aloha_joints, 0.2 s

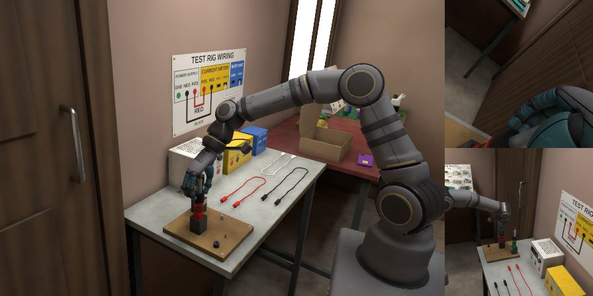R joints 34 30 34 92 22 51 -83, 530 38 135, 0 -1 -100, 43 90 -1, 29, tips 13 19 104, 21 60 105, 6 60 105. Torso joints 461. Base. Camera 206 676 559, 36 -85 -38, -91 -40 5
[0.595, 0.524, 0.599, 1.606, 0.389, 0.883, -1.440, 0.35, 0.013, 0.019, 0.104, 0.021, 0.060, 0.105, 0.006, 0.060, 0.105, 0.461, 0.000, 0.000, 0.000]

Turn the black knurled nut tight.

[0.515, 0.785, 0.639, 1.229, 0.200, 1.334, -1.765, 0.35, 0.012, 0.019, 0.104, 0.021, 0.060, 0.105, 0.006, 0.060, 0.105, 0.461, 0.000, 0.000, 0.000]
